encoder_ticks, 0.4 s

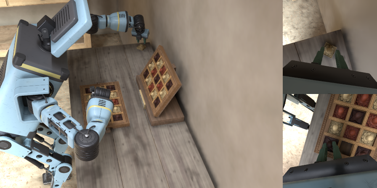R joints 118 62 -91 140 -79 72 -45, 309 -171 68, -19 33 -93, 87 50 0, 18. L joints 120 34 -97 37 -106 75 -113, 712 505 59, 19 34 -92, 87 -48 0, 36. Torso joints 352. Base. Camera 260 -1352 1238, 18 73 -66, 98 -22 3
3388,2756,1008,3640,1154,2870,1539,18,3413,2440,949,2468,842,2904,761,36,352,0,0,2048

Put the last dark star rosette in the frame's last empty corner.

3372,2754,1000,3638,1133,2861,1538,0,3393,2436,949,2458,842,2884,764,36,352,0,0,2048
